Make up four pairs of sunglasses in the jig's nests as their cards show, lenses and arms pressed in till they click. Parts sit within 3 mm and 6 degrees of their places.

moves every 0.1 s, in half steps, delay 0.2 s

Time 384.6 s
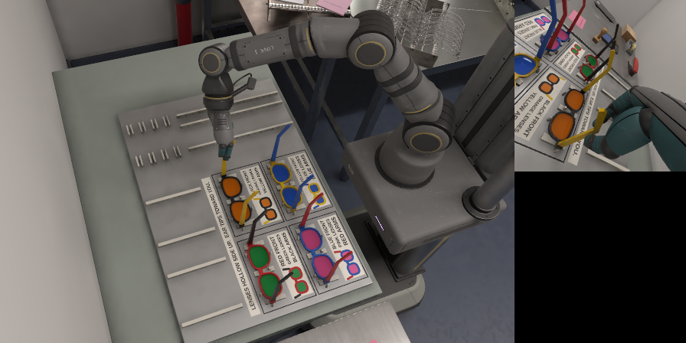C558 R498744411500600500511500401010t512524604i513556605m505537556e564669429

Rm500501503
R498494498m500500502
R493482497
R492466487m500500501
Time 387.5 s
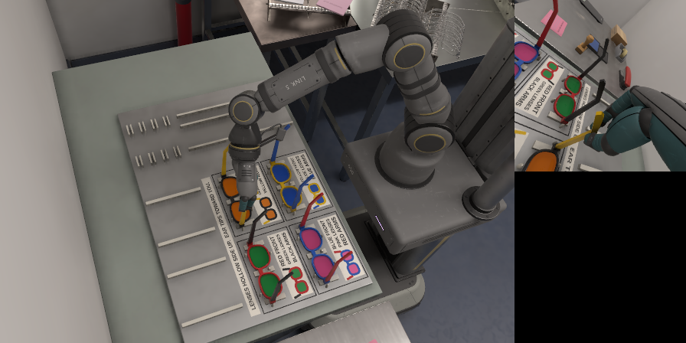C558 R510743378497600495503495400000t513529604i514546606m506537562e575659420

R497500494506500497500t501514495i502485494m500500498
R493500491509500495500t503523489i505476488m500500497
R493500491509500495500t504525487i505474485
Rt504525487i503474485m500500497
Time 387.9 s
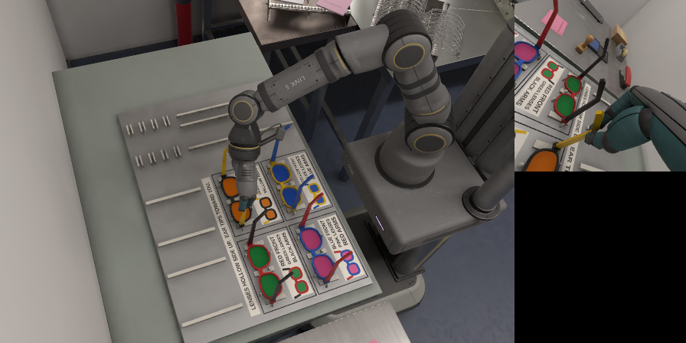C558 R510743378497600496503496400000t512531605i515543606m506537562e575659420

Rt506525488
Ri505475486m500500497
hold
hold
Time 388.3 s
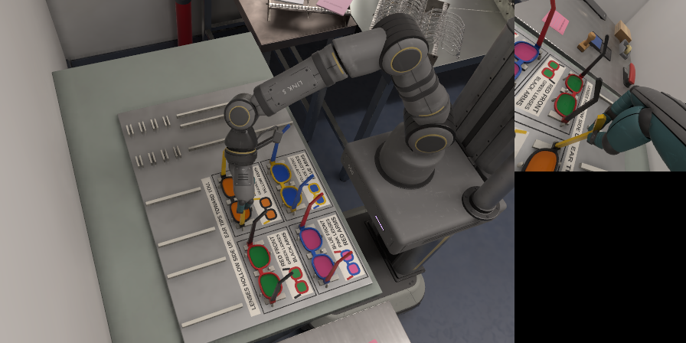C558 R510743377500600500503500400000t511532604i515542605m506537557e573660418

Rm500500498
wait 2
R502500502500510500500t507526487m500500498
R502500502500520500500
R502500502500518500500
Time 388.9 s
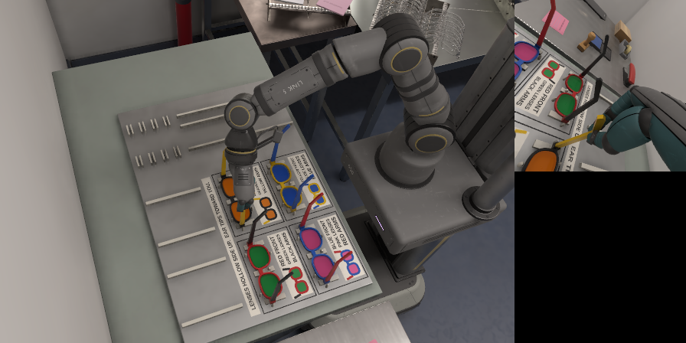C558 R510743377500600500503500400000t511532604i514542605m506537555e573660418

hold
hold
hold
R500500500500502500500
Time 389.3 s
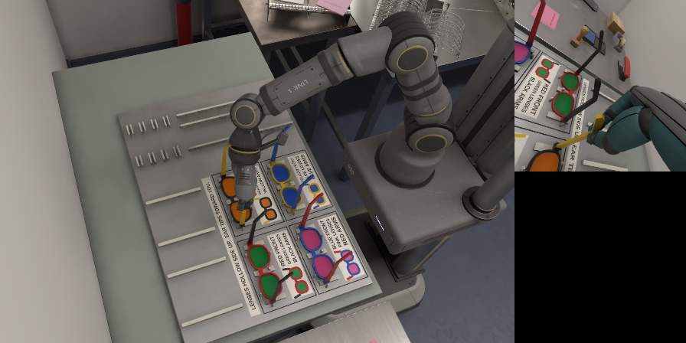C558 R510743377500600500494500400000t511532604i514542605m506537553e576659418

R498500500t508526487i505476486m500501500
R498504500
R498510500
R500512500
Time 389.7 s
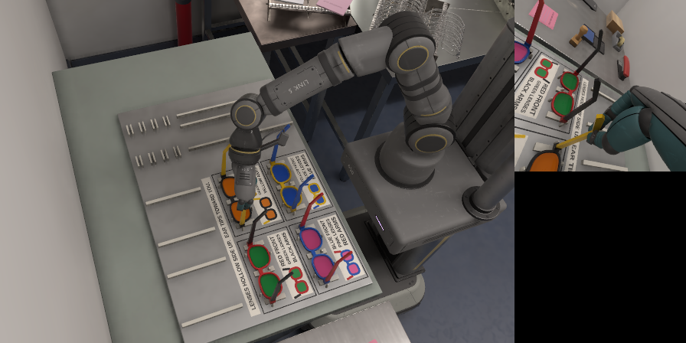C558 R510743377500600500493500400000t511532604i514542605m506538553e576659418

R500516500
R498518500
R498518500
R498518502
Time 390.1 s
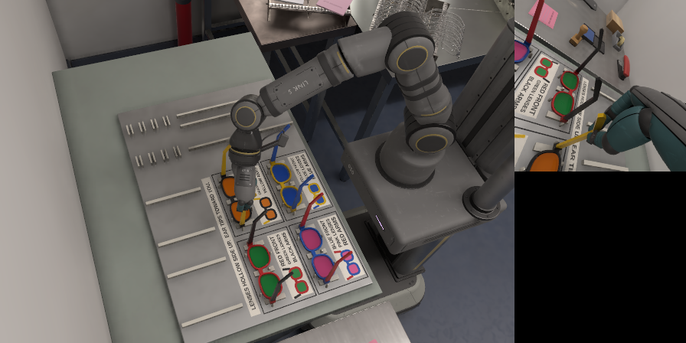C558 R510744377499600500493500400000t511532604i514542605m506538553e575659418

Rt505525488i505475485
R498512502
R498506502
R498500502
R500498502
R500498500
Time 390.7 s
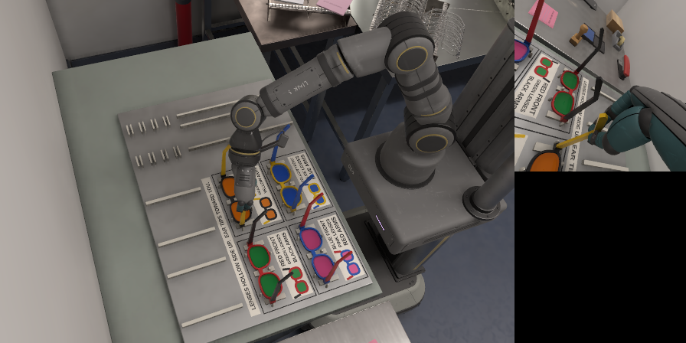C558 R510744377499600500493500400000t510533604i515541605m506538553e575659418

hold
hold
Rt503513495i502487494
Rt501500500i500501500
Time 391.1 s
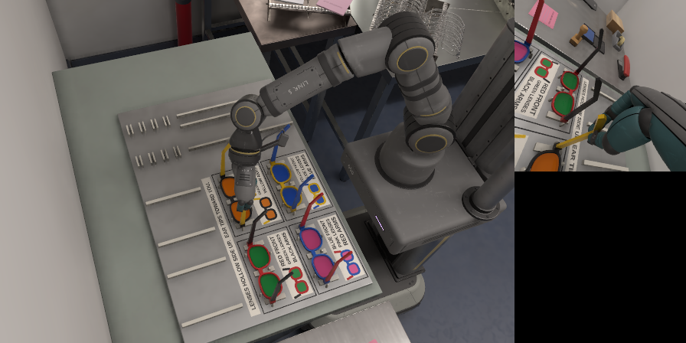C558 R510744377500600500493500400000t510532604i515541605m506538553e576659418

Rt500499500
Rt500499500i499501500
Rt500499500i500501500
Rt500498500i500502500
Rt502491500i499511499m500499503
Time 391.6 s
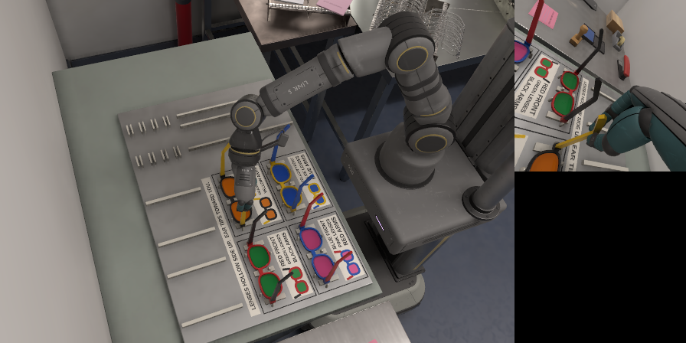C558 R510744377500600500493500400000t509530604i514544605m506538553e576659418

Rt502489500i498514499m500500505
Rt502493500i498511500m500499506
Rt501498500m500500503
Rt501500500m500500502
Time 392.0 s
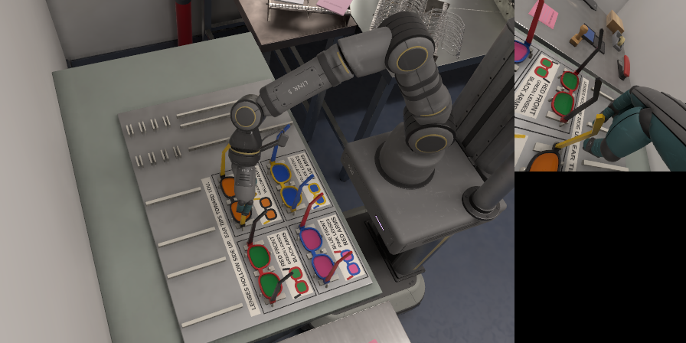C558 R510744377500600500493500400014t511521604i513556605m506537558e576659418

Rm500500502
R496494501
R494482499m499500502
R491466495
R488448490
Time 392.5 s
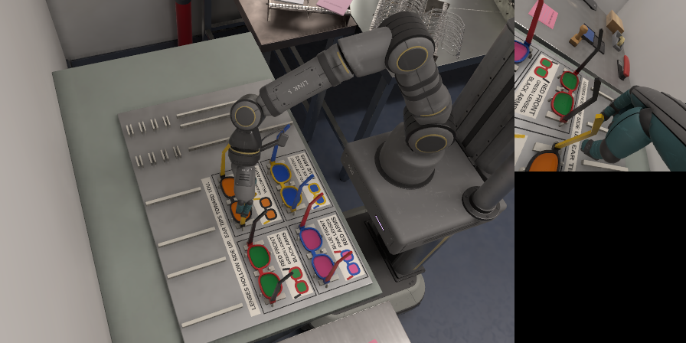C558 R509743377500600500493500400014t512520604i512558605m505537561e576659418

R494440475498494502500m500500501
R509438454499486504500
R524468446497482507500
R533516450499482506500
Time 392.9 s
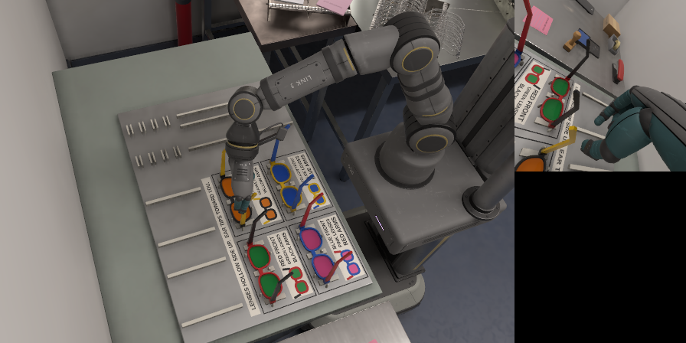C558 R508734374499600500495500400014t512520604i512558605m505537562e577658417

R532552469499486504500
R524558486
R516548498
R511534504
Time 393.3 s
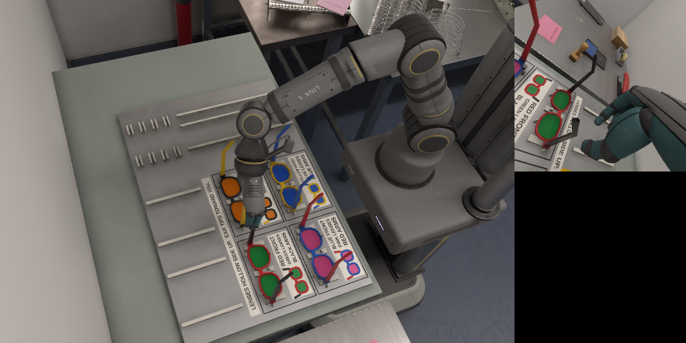C558 R514738366495600499506499400014t512520604i512558605m505537562e578657415

R507522503
hold
hold
hold
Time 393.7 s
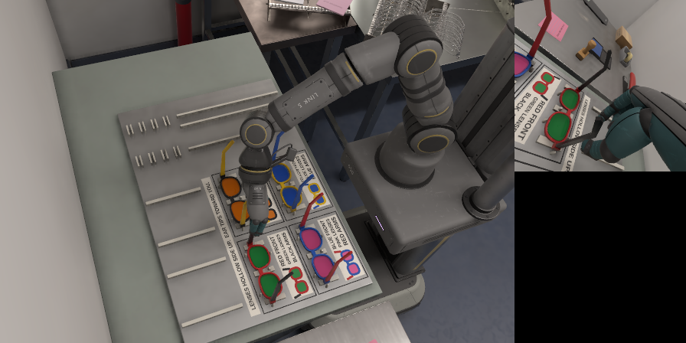C558 R516743366495600498506499400014t512520604i512558605m505537562e578658415

R497498507496500499500t500502500i500498500e494504511
R495496509491500497500t500504500i500495500
R495496509
Rt501504500i501495500
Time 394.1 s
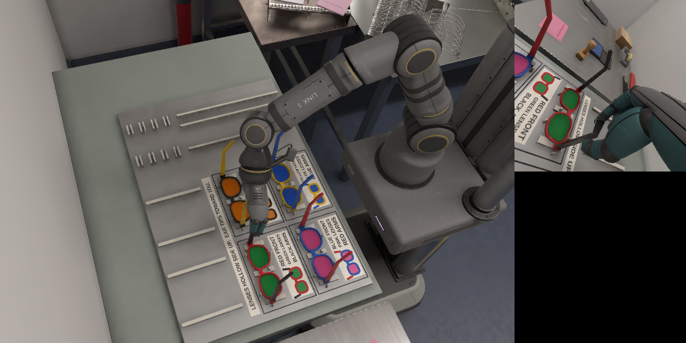C558 R516743366496600497506497400013t512521604i512557605m505537562e577658415

Ri501495500
R500500500500500498500t500503500i500495500
Rt500503500i500495500
Rt500503500i500495500
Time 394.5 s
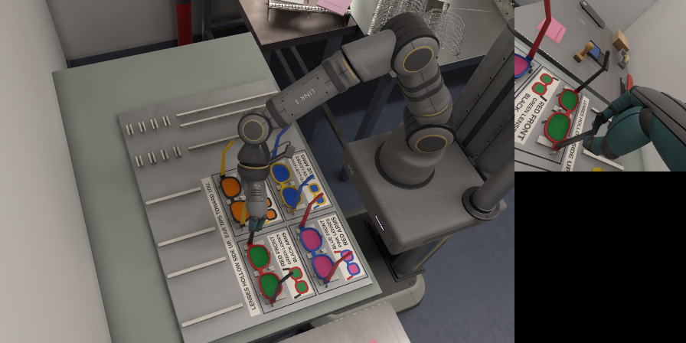C558 R515742367496600495506495400006t513526604i513551605m505537562e577658417

Rt500504500i501495500
R498500500i501495499
R495502495506498497500t500504500
R495502491511500494500t500501500i500499500
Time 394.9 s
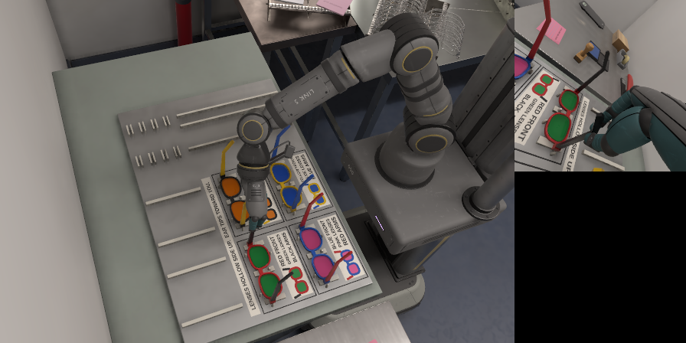C558 R515743367497600495506495400000t513529604i514545606m505537562e576658417

R495502491509500495500t501510496i502490496m500500499
Rt502519492i504480491m500500497
Rt503524488i505475485
Ri504476486m500500497
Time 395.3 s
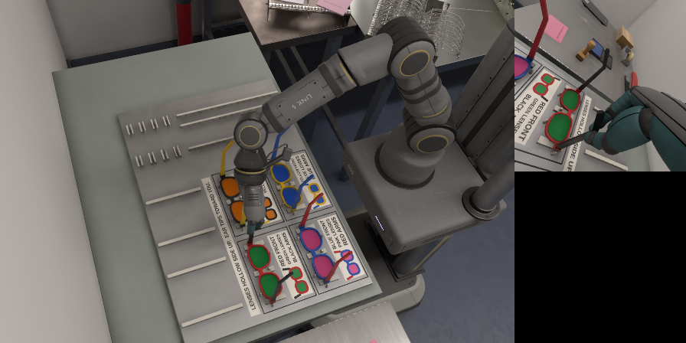C558 R515743366500600500506500400000t513531604i515543605m505537561e575659415

Rt504524489m500500497
Ri505477487
Rm500500497
hold
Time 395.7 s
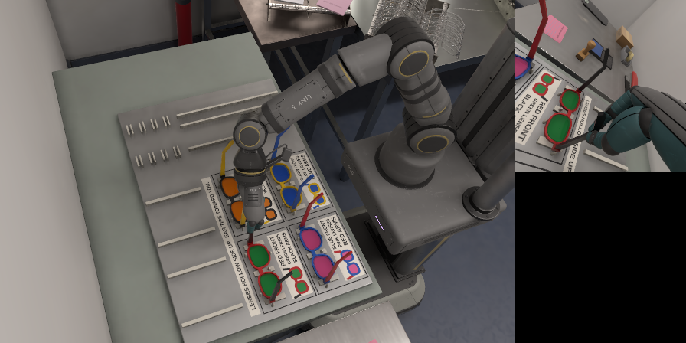C558 R515743366500600499506499400000t512532604i515542605m505537557e575659415

hold
R500500502m500500498
R501500504500498500500
R501504504
R501510504
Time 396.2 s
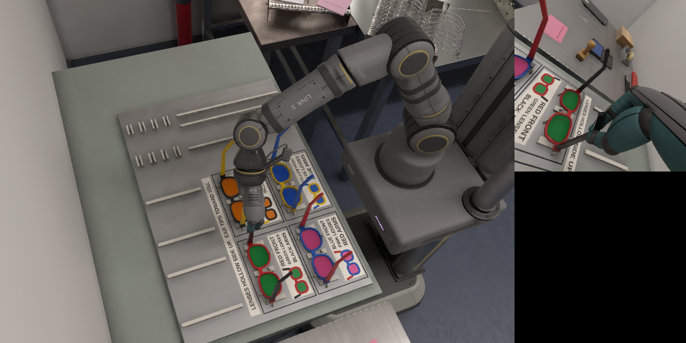C558 R515743366500600499506499400000t511532604i514542605m505537554e575659415

R500514502
R500516502t506524488m500501499
R498518500
R498518500
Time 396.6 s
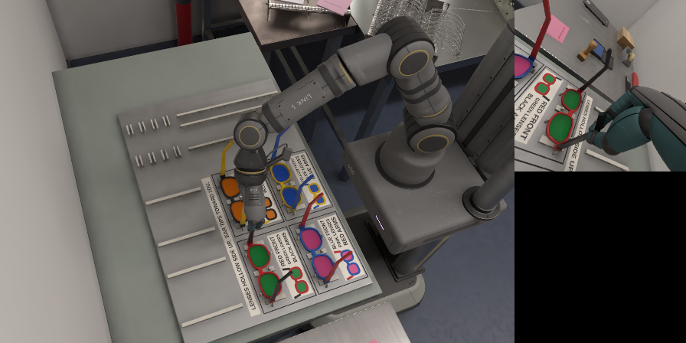C558 R515744366500600499507499400000t511532604i514542605m505537554e575659415

R498518500
Rt504523489i505476486
R500512500
R500506500
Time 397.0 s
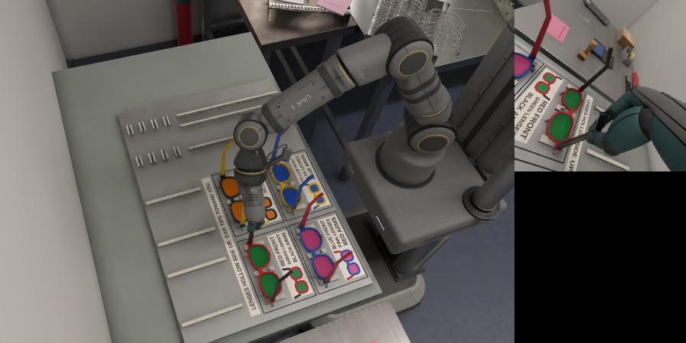C558 R515744366500600499507499400000t510532603i514542605m505538553e574660415

R500500500
R498498500
R498498500
hold
hold
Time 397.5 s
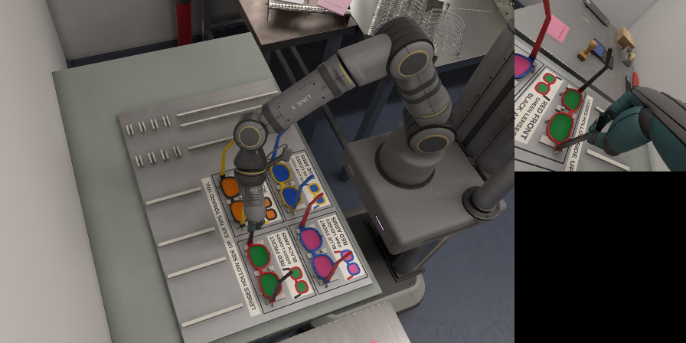C558 R515744366500600499507499400000t510532603i514542605m505538553e575659415

Rt502512495i502487494
Rt500501500i500499500
Rt500499500i499501500
Rt500499500i499501500
Rt500498499i500501499
Rt500498499i500502499
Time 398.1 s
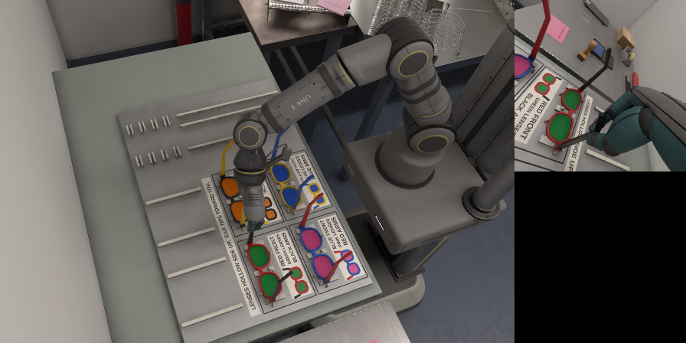C558 R515744366500600499507499400000t510530604i514544605m505538553e575659415

Rt501491500i499512499m500498503
Rt501490501i498515500m500499503
Rt502494501i499511500m500499506
Ri499504501m500500504
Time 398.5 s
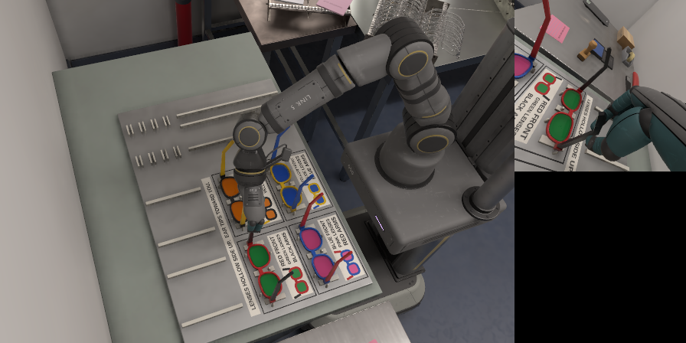C558 R515744366500600500507500400009t511523603i513553604m505537555e575659415

R498494500
R494482499m500500502
R491466493
R489450483m500500502
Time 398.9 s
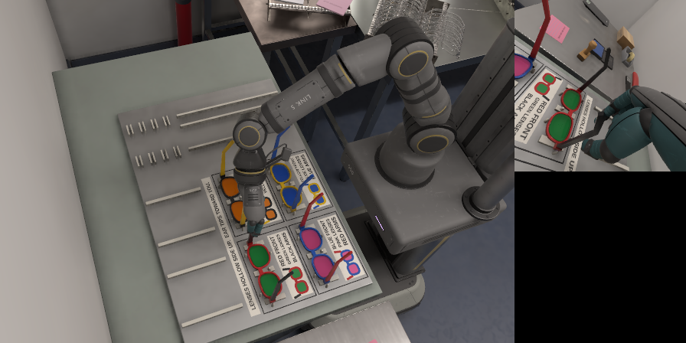C558 R515743366500600499507500400014t512521604i513558605m505536559e575659415

R495438466m500500502
R506430446500500502500
R521436426498502502500m500500502
R531454410499502504500
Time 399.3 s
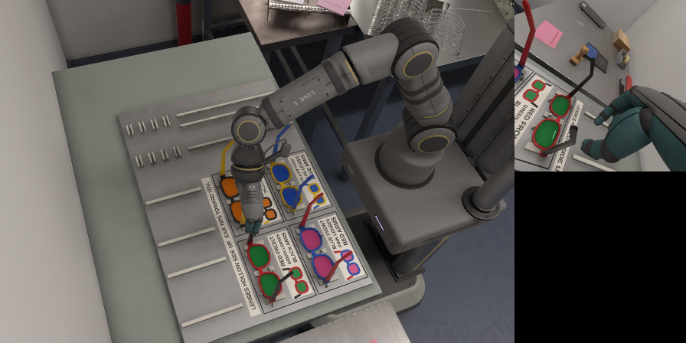C558 R514732360500600500507500400014t512521604i513558606m505536561e577658413

R538482403499502504500
R542512403499500504500
R541538413
R540558431498502502500e487508484
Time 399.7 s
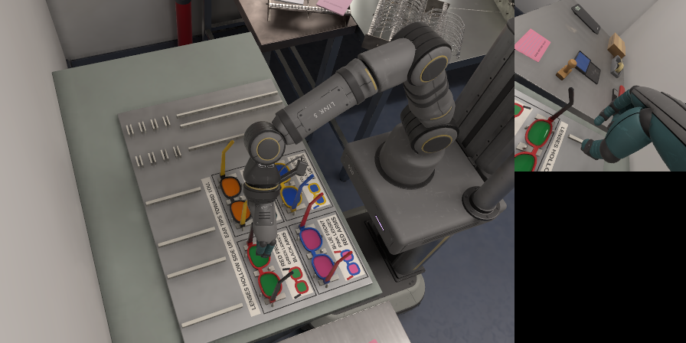C558 R520727343497600499506500400013t512521604i513558606m505536562e580657409

R534564456498502502500
R525556480
R517544495
R512534500
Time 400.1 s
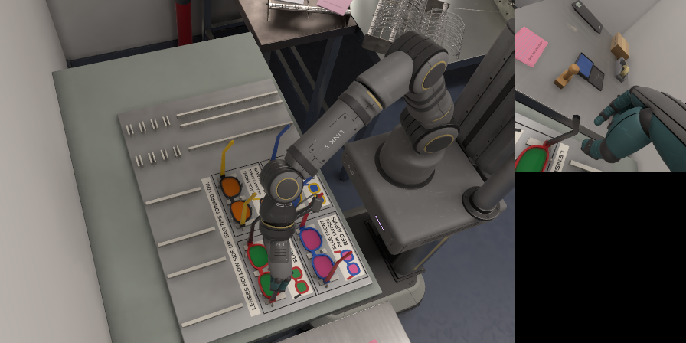C558 R526738333496600499505499400013t512521604i513558606m505536562e578658406

R507522503
hold
R500502502
hold
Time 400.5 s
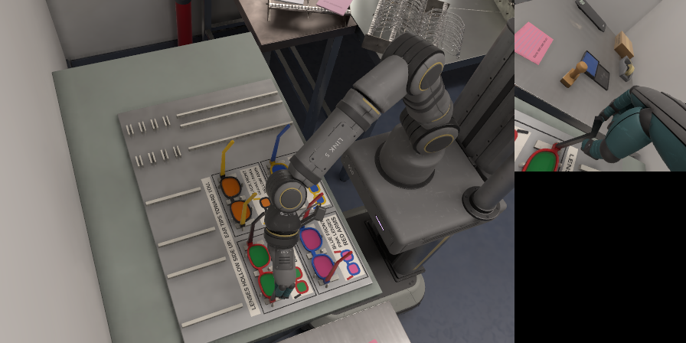C558 R528743333496600499505499400013t512521604i513558606m505536562e577659406

hold
R498500502496500499500t500504501i500494500
R497500505493498497500
Rt500504500i500494500
R496498503t500506500i501494500
Ri501494500
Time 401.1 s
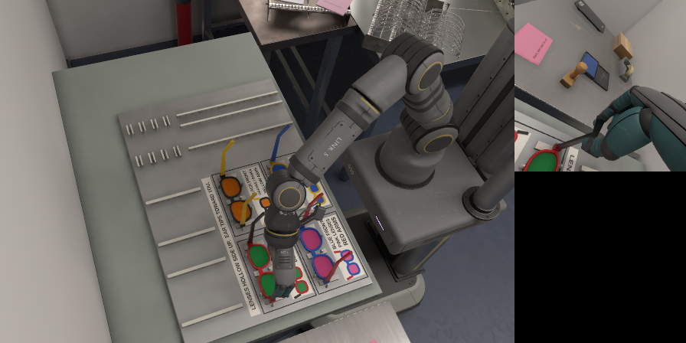C558 R528743334496600497506497400009t512523605i513554606m505536562e577659406

Rt500505500i501493500
Rt500505500i500494500
Rt500505500i500495499
Rt500503499
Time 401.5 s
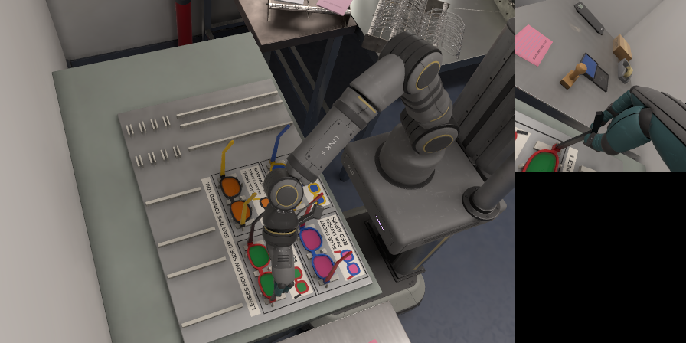C558 R528743334497600496506496400000t512529605i514547606m505536563e576659407

Rt501510496i502488496m500500499
R496500499504500497500t502519491i504478490m500500497
R493500495507500495500t504526487i506473484
R493500495507500495500i505474485m500500497
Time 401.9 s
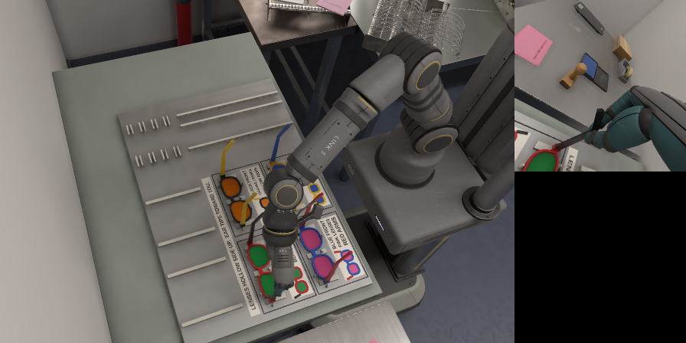C558 R528743334497600496506496400000t512532605i514544606m505536562e576659407

Rt504526487m500500497
Ri505475486
Rt506526487m500500497
hold
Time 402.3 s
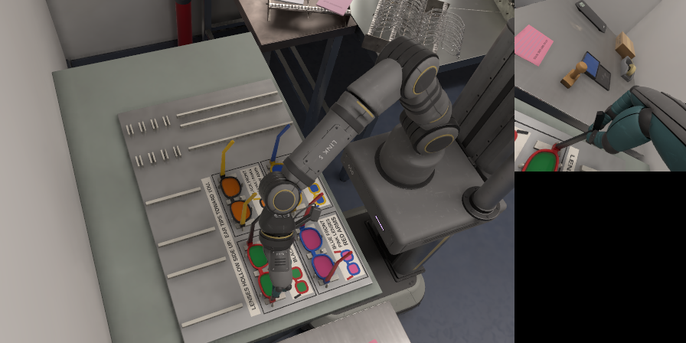C558 R527743333499600499506499400000t511532604i515542605m505536558e575660405

hold
Rm500500498
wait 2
R500500502500512500500m500501499
R500500502500520500500
